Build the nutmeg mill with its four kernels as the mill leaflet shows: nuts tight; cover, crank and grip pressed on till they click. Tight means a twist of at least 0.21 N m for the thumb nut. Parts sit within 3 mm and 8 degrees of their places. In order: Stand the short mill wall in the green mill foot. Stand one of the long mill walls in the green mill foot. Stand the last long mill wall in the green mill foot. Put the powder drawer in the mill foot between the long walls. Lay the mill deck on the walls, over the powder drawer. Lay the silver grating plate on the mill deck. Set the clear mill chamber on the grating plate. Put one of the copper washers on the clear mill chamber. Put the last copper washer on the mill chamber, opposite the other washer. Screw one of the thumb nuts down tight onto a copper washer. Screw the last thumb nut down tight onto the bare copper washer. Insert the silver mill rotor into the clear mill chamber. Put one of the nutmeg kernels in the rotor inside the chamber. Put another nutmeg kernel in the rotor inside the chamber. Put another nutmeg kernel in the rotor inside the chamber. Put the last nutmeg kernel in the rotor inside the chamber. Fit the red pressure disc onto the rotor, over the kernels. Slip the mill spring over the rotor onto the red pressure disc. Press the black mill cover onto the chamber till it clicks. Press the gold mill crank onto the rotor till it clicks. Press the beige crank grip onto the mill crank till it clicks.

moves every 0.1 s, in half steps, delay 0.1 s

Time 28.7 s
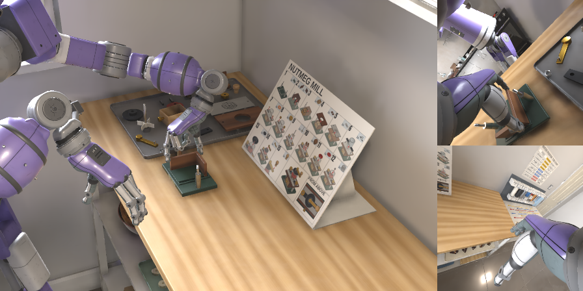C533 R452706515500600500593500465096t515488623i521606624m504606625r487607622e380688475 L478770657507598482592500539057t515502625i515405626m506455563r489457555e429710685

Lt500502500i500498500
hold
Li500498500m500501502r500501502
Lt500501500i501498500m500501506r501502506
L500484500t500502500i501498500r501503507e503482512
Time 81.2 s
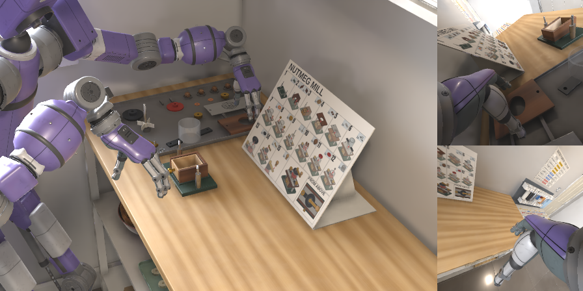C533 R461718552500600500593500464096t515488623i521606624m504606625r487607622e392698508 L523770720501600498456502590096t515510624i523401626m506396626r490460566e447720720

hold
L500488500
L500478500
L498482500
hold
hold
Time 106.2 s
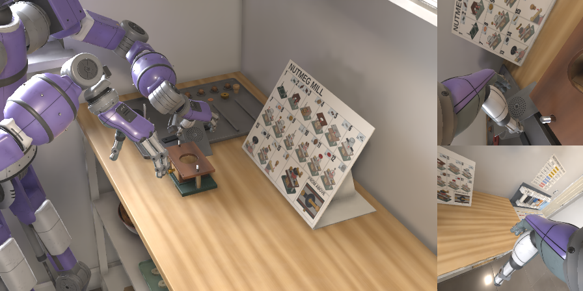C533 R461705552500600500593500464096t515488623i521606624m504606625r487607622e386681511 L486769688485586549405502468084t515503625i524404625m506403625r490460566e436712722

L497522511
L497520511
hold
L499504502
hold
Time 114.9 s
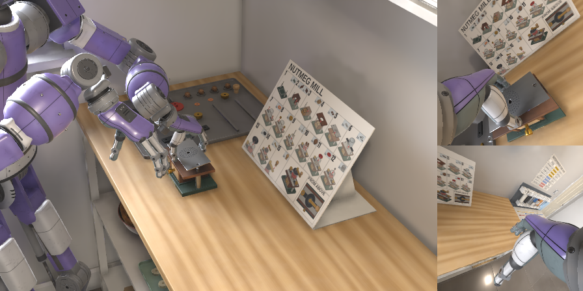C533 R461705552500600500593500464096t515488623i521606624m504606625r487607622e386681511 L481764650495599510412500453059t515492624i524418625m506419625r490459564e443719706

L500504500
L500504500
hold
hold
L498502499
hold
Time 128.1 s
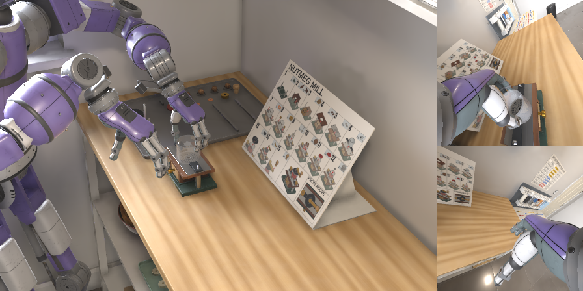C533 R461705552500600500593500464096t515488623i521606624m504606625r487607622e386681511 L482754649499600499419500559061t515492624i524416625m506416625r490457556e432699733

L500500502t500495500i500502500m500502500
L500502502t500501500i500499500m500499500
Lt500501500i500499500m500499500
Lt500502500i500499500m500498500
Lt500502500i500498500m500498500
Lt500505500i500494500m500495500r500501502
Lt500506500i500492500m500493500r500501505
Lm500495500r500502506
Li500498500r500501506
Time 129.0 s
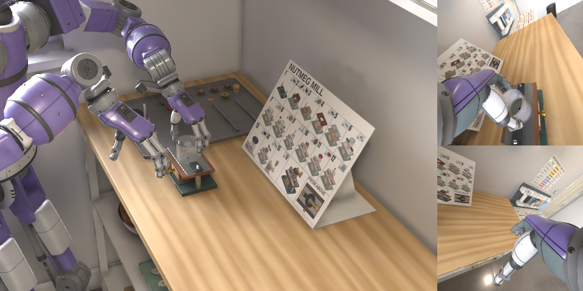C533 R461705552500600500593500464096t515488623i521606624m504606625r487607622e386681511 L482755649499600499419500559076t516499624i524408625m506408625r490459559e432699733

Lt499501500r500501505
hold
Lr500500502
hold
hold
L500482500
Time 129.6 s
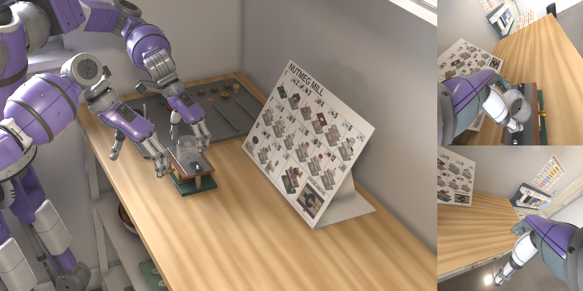C533 R461705552500600500593500464096t515488623i521606624m504606625r487607622e386681511 L482755649499600499419500559078t515500624i524407625m506407625r490460566e432699733

L500466500
L500466500
L500472500
L500482500
hold
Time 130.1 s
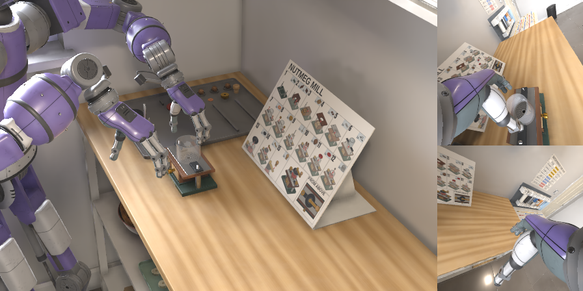C533 R461705552500600500593500464096t515488623i521606624m504606625r487607622e386681511 L482747649499600499419500559078t515500624i524407625m506407625r490460566e433696734

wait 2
Li499499500m500501500
Lt500503500i497496500m499514497
Lt500507500i494492500m498536483
Lt500510499i493490499m499542464
Lt500508498i494493498m501532459
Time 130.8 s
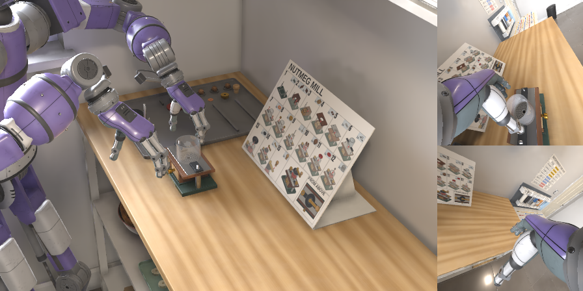C533 R461705552500600500593500464096t515488623i521606624m504606625r487607622e386681511 L482747649499600499419500559072t515508624i518398625m505443606r490460566e433696734

Li497497499m501513472
hold
Lm500501494
Lt500501500m500500495
hold
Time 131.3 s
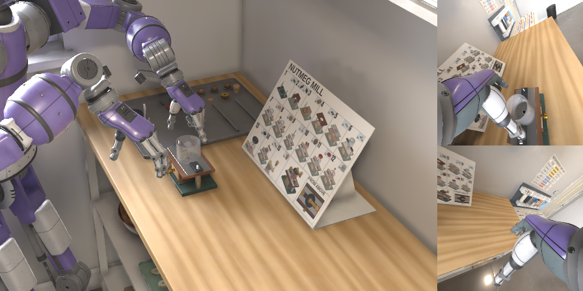C533 R461705552500600500593500464096t515488623i521606624m504606625r487607622e386681511 L482747649499600499419500559071t515512623i515395624m506457576r490460566e433696734

hold
hold
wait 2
L504502526500486500500t500489502i500505502
L508506551500472500500t501484502i500510502
L510510576500458500500t500484498i500511501
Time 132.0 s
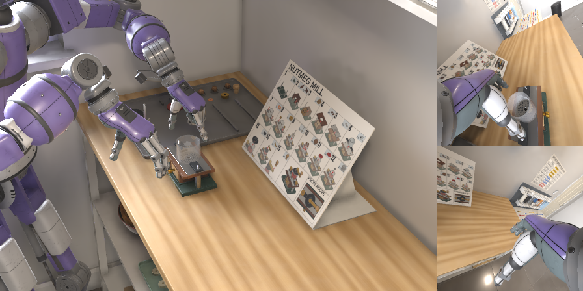C533 R461705552500600500593500464096t515488623i521606624m504606625r487607622e386681511 L483748655499600499414500551060t515503624i515400625m506456574r490460566e431692737

L512512592500448500500t500488492i500512496
L513514602500442500500t500489485i500510491
L511516602502440500500t501491486i500511485
L509518603502440500500t501490490i501511486
L508520601502440500500t501489496i501511492
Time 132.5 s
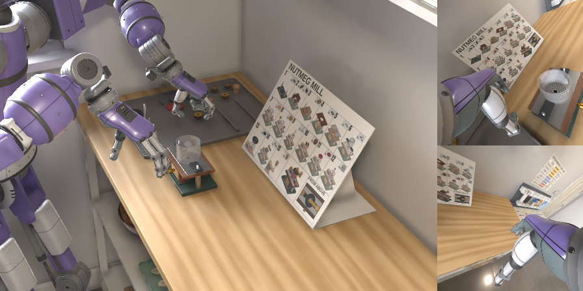C533 R461705552500600500593500464096t515488623i521606624m504606625r487607622e386681511 L485752681500600498400500500030t516484608i516421611m506456574r490460566e425674743

L506522601500440500500t501492498i502510497
L503522598500440500500t501497499i501506499
L501522598502440500500i500504500
L499526597502440501500t500501500
L497528597502440501500t500499500i500501500
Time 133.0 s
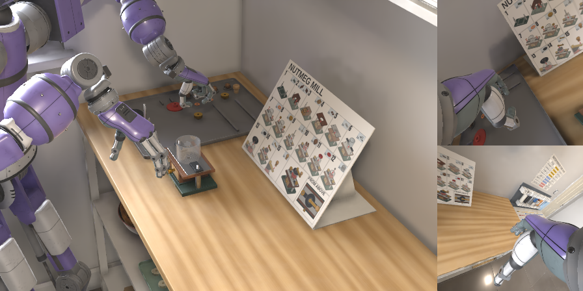C533 R461705552500600500593500464096t515488623i521606624m504606625r487607622e386681511 L486758708500600499415500447018t517477606i517431608m506456574r490460566e424667743

L495528596502440501500t499500500i500502499
L494528592500440500500t500497499i501504498m500500498r500500498
L493530590500442500500t500499500i500499500m500500501r500500501
L489532591502442501500i500499501r500500501
L487532592502440501500r500500501
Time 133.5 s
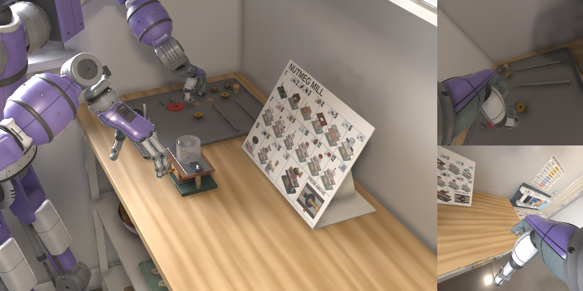C533 R461705552500600500593500464096t515488623i521606624m504606625r487607622e386681511 L484766734500600499457499410016t517475606i517432607m506457574r490460566e424670743

L490530585502444500500
L489530575500450500500
L489524558500462502500
L493516539502474501500
L496506519502486500500
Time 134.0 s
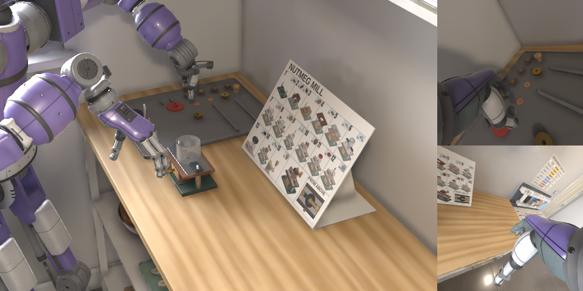C533 R461705552500600500593500464096t515488623i521606624m504606625r487607622e386681511 L481773752500600500497500400016t517475606i517432608m506457575r490460566e425677743

L499502506
hold
L500500500
hold
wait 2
L509520502
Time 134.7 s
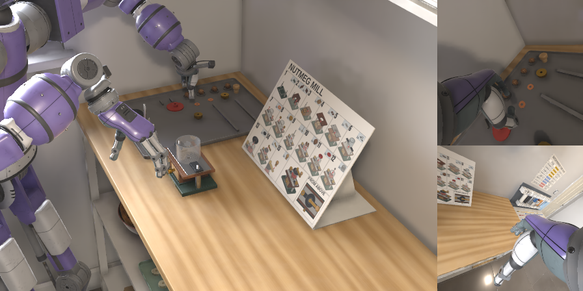C533 R461705552500600500593500464096t515488623i521606624m504606625r487607622e386681511 L481773753500600500499500400016t517475606i517432608m506457575r490460566e425678743

L517540502
L515544501
L508532500
L502526500
L500524500
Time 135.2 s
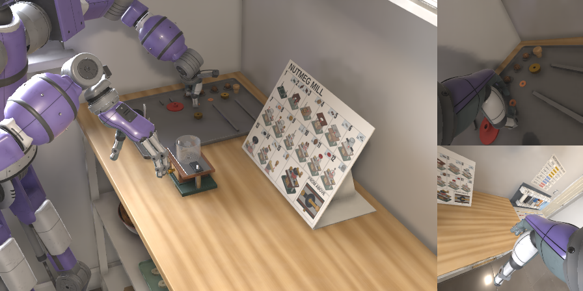C533 R461705552500600500593500464096t515488623i521606624m504606625r487607622e386681511 L484783753500600500499500400016t517475606i517432608m506457575r490460566e425689740

L500516500
hold
Li499499501
Lt501497500i500502501
Lt501495501i501504501
Li500504501
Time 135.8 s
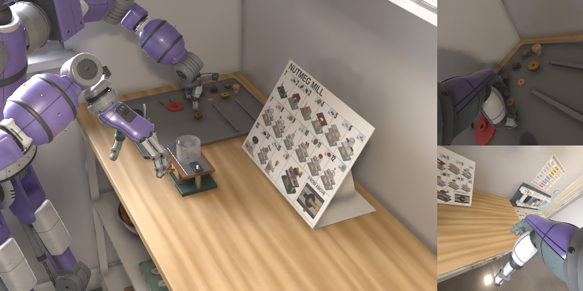C533 R461705552500600500593500464096t515488623i521606624m504606625r487607622e386681511 L484784753500600501499501400014t517474606i517433607m506457575r490460566e425690740

Lt500497500i500504500
Lt500498500i500505500
Lt500498500
Lt500497500i500504501
Lt500497500i500504501
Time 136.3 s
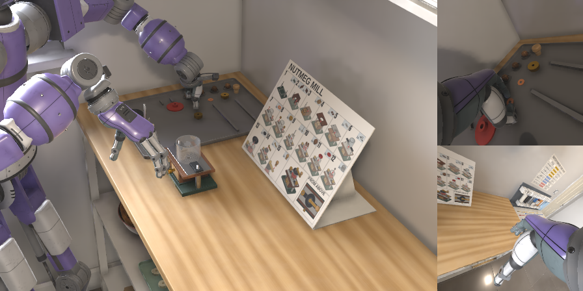C533 R461705552500600500593500464096t515488623i521606624m504606625r487607622e386681511 L484784753500600500499501400005t517469606i518440607m506457575r490460566e425690740

Lt500497500i500504501
Lt500500499i500501500
Lt501498498i501503498m500500497r500500498
Lt501497498r500500497
Lt500496499i500504499m500500497r500500497
Li500504499m500500497r500500497
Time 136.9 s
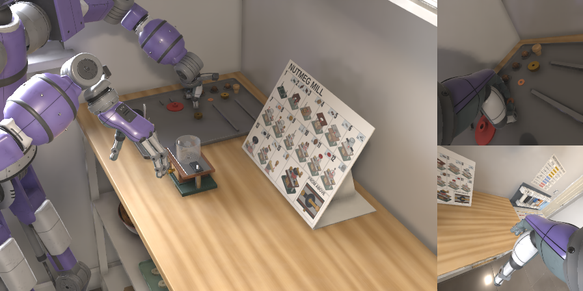C533 R461705552500600500593500464096t515488623i521606624m504606625r487607622e386681511 L484784753500600501499501400004t518468606i519440607m506457572r490460564e425690740

Lm500500497r500500497
Lm500500497r500500497
Lm500500497r500500497
hold
L500500498m500500497r500499498
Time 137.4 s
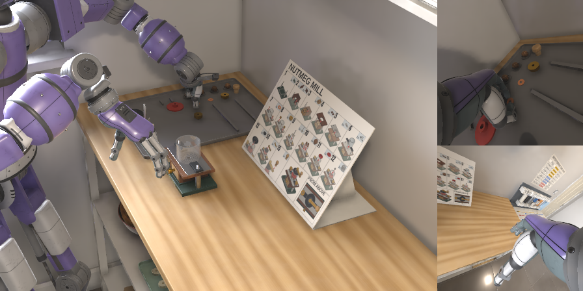C533 R461705552500600500593500464096t515488623i521606624m504606625r487607622e386681511 L484784753500600501499501400004t518467606i518440607m506456567r490460559e425690740

L500494498
L500484498
L498476500m500499499r500499499
L498470500t500498498
L500470500t500499499i500503499m500500501r500500501
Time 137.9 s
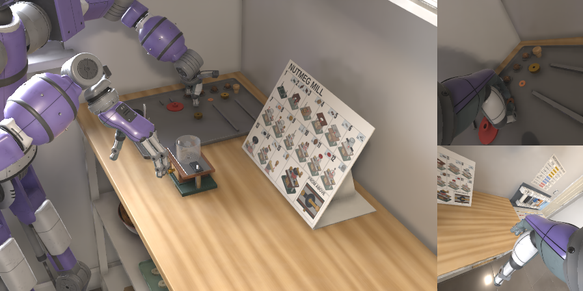C533 R461705552500600500593500464096t515488623i521606624m504606625r487607622e386681511 L484780753500600500499500400004t518468607i518440608m506456564r490458557e425686741

L502478500m500500502r500500502
Lm500500503r500500502
Lr500500502
hold
L499500496500502500500
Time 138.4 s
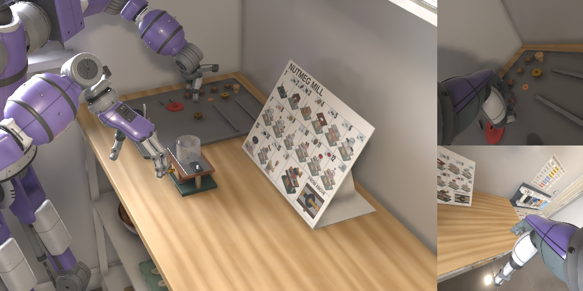C533 R461705552500600500593500464096t515488623i521606624m504606625r487607622e386681511 L484777753500600500499500400004t518468607i518440608m506456567r490458560e425683742

L497496472500508500500
L495490444500516500500
L489486414500526500500
L487482394500530500500
L486480384500532500500
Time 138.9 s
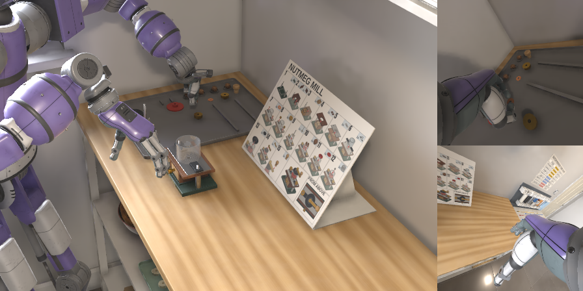C533 R461705552500600500593500464096t515488623i521606624m504606625r487607622e387681511 L482774736500600500481500402004t518467607i518440608m506456567r490458560e425681742

L488480384500534500500
L488482384498534500500i501503498
L487482380498534500500t500497499i501505498e511540485
L488482382500534500500m500500499r500500499
L488480382500534500500t500496498r500500498
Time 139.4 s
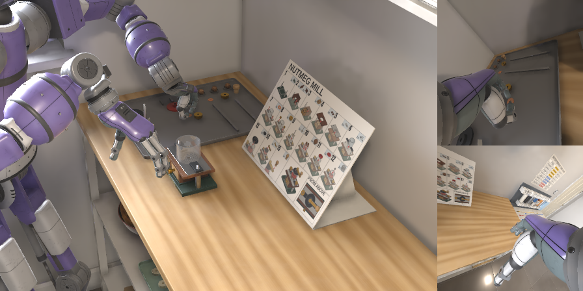C533 R461705552500600500593500464096t515488623i521606624m504606625r487607622e386681511 L479768703501600500451501413005t518468607i518441608m506456567r490458560e427691739

L486482382500534502500m500500498
L488482384500534500500
L487482388498532500500r500499499
L487484398498528500500
L491486420500524500500
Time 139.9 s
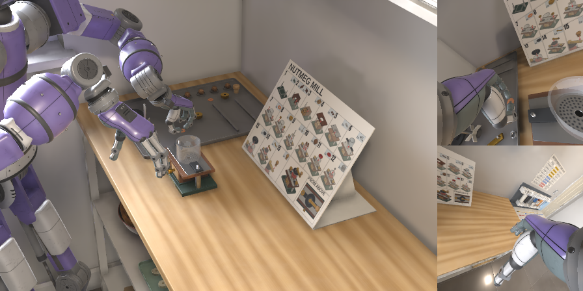C533 R461705552500600500593500464096t515488623i521606624m504606625r487607622e386681511 L476763676500600500429500429004t518468607i518441608m506456565r490458558e432705730

L495492444500516500500t500498498i501503498m500500501r500501501e521524468
L497496472500508500500
Lm500500502r500501502
Lt499498499
L500502500498500500500
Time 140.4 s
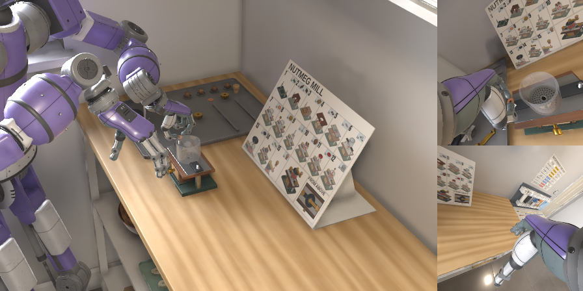C533 R461705552500600500593500464096t515488623i521606624m504606625r487607622e387681511 L475761665501600500422501437004t518467607i519440608m506456567r490459559e436712722

hold
L500500500
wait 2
L500500502
L500502502
L500506502
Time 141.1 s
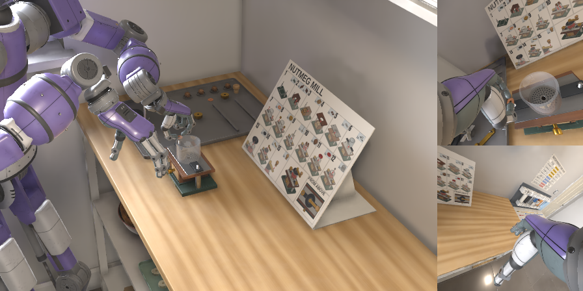C533 R461705552500600500593500464096t515488623i521606624m504606625r487607622e386681511 L475762666501600500422500437004t517468607i519440608m506456567r490459560e436711723

L500510500
L500512500
L500512500
L500510500
L500510500
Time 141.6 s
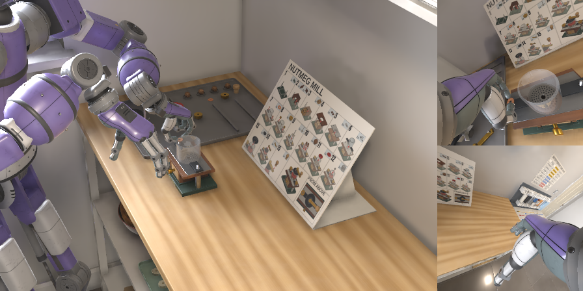C533 R461705552500600500593500464096t515488623i521606624m504606625r487607622e386681511 L475764666501600500422500437004t517467607i519440608m506456567r490459560e435712723

hold
hold
L498500500t501498500i500504499
L498494500i500505498
L500486500t501497499m500500499r500499499
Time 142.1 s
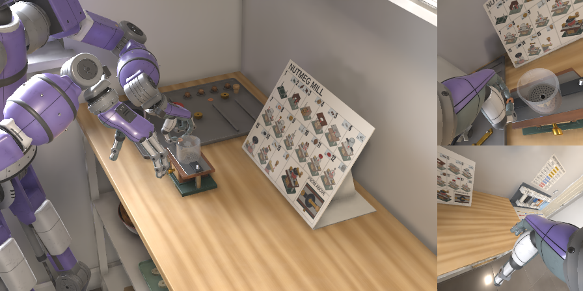C533 R461705552500600500593500464096t515488623i521606624m504606625r487607622e386681511 L475764666501600500422500437004t517467606i519441608m506456567r490459560e435712723

L500484500i501505498m500500498r500499498
L500490500502500500500t501496498
hold
hold
hold
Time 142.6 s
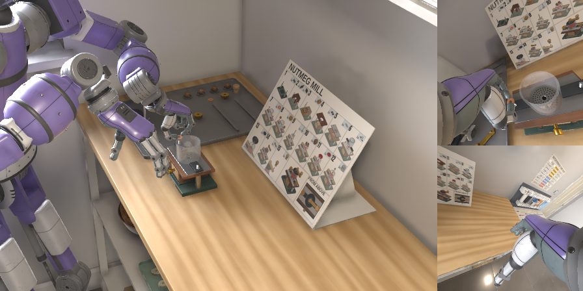C533 R461705552500600500593500464096t515488623i521606624m504606625r487607622e386681511 L475762666501600500422501437004t518468607i519442608m506456565r490458558e435712723

hold
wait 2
L500500500491500498500
L500500502485500497500
L499500504485500497500
L500500500487502497500
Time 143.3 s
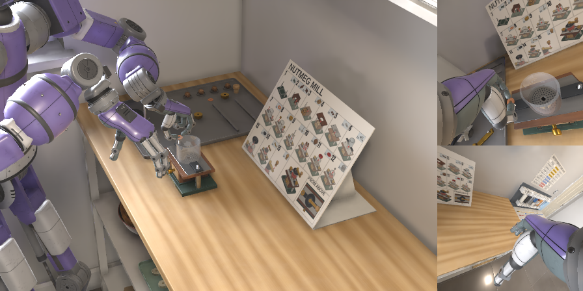C533 R461705552500600500593500464096t515488623i521606624m504606625r487607622e386681511 L475762666502600493422497437004t518468607i519442608m506456565r490458558e433709726

L500500500
L500500500498500499500
hold
hold
hold
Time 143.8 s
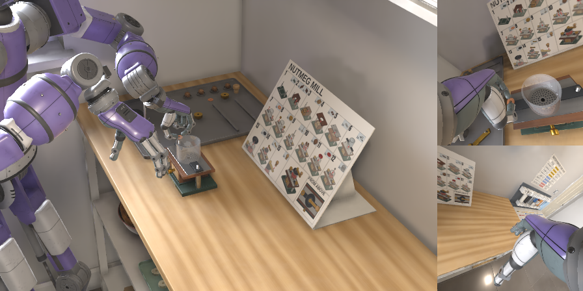C533 R461705552500600500593500464096t515488623i521606624m504606625r487607622e386681511 L475762666503599489422496438004t518468607i519442608m506456565r490458558e433708728

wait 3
L500502500
L500508500498498500500
L498512500
L500512500500500500500
L500510500
L500508500t500495497i500503499m500500499
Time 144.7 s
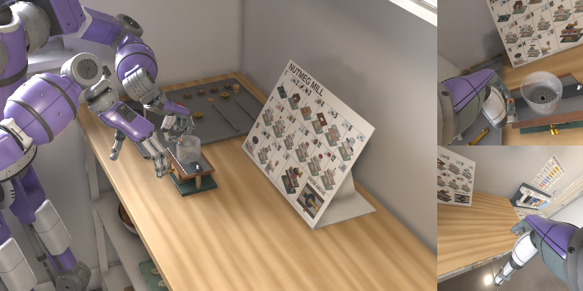C533 R461705552500600500593500464096t515488623i521606624m504606625r487607622e386681511 L475764666503599488422495437004t518468607i519442608m506456565r490458558e432709727

L500508500
L500506500
hold
hold
L500504500
L500508500
